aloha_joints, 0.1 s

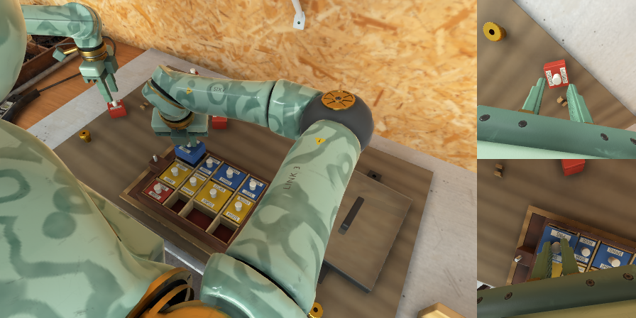R joints 105 3 -100 102 -133 87 45, 455 89 114, 26 16 -95, 53 -85 0, 15. L joints 117 69 -118 99 118 -88 -7, 498 415 92, 0 0 -100, 88 48 0, 36. Torso joints 221. Base. Camera 114 -270 639, 53 34 -78, 54 -84 0
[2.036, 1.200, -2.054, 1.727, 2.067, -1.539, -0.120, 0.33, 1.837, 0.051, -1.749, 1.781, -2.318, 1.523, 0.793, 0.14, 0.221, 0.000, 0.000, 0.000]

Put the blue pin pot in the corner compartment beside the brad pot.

[2.036, 1.200, -2.054, 1.728, 2.067, -1.539, -0.120, 0.33, 1.815, 0.051, -1.765, 1.777, -2.338, 1.506, 0.803, 0.08, 0.221, 0.000, 0.000, 0.000]
